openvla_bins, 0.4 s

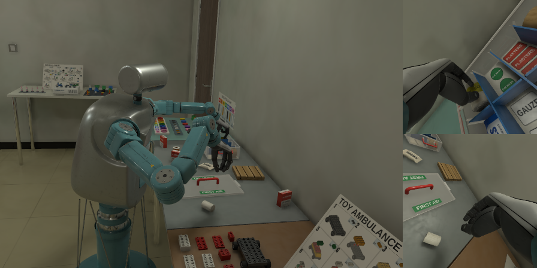R 74 138 1280, -7 95 30, 82 -12 56, 8, tips 15 35 124, 21 58 126, 4 59 125. L 135 19 2100, -11 88 47, -97 0 -23, 6, tips 15 -32 123, 16 -64 125, 7 -44 69. Base. Camera 1482, 7 -95 -30

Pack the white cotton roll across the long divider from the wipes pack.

128 128 128 128 128 128 21 128 128 128 128 128 128 128 128 128 130 100 119 128 128 128 31 128 132 129 128 127 129 128 128 130 128 128 128
